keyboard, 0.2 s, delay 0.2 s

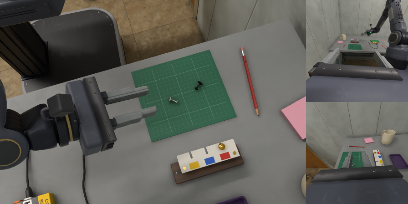R -41 477 173, 88 34 35, 36 3 -93, 28. L -99 398 800, 21 7 -98, -98 0 -21, 110. Camera 652, -5 94 34, 100 6 0

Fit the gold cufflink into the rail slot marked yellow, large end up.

R> d22 f21 s27 k2 e1 j4 x4
